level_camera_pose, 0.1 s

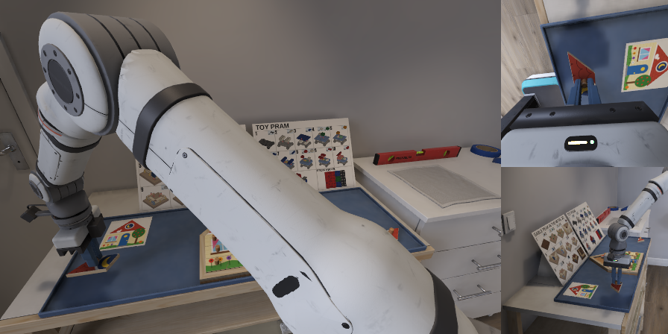R -388 463 405, 0 100 1, -15 -1 99, 11. Camera 548, 0 47 89, 100 1 0
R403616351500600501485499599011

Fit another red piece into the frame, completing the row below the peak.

R415615359501600501485499599000
